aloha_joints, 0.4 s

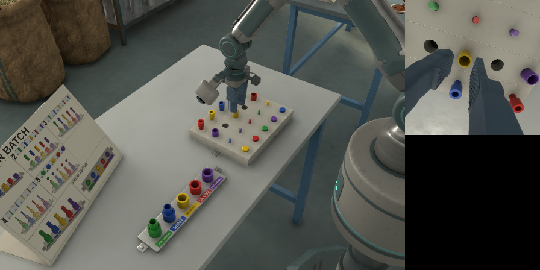R joints 14 41 105 0 33 1, 555 -129 84, 0 0 -100, 25 97 0, 28. Torso joints 269. Base. Camera 220 849 929, 31 -66 -68, -92 -40 -4
[0.240, 0.718, 1.838, -0.001, 0.581, 0.014, 0.31, 0.269, 0.000, 0.000, 0.000]

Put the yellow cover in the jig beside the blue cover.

[0.241, 0.731, 1.836, 0.000, 0.569, 0.014, 0.31, 0.269, 0.000, 0.000, 0.000]
